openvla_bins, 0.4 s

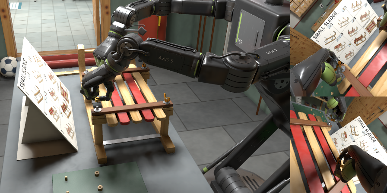R -137 -81 1212, -4 86 50, -63 37 -69, 3, tips 17 33 106, 19 59 108, 7 44 65, -9 41 58, -21 40 52. L -150 17 1013, -3 87 50, 100 7 -5, 4, tips 18 -33 107, 19 -58 108, 7 -45 62, -10 -43 56, -22 -42 51. Base. Camera 703, 4 -87 -49

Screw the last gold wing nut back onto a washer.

89 108 141 127 153 142 0 128 129 128 128 128 128 128 129 127 127 129 128 128 128 128 128 128 128 128 128 128 0 128 128 128 128 128 128 128 128 128 128 128 128 128 128 128 128 128 128
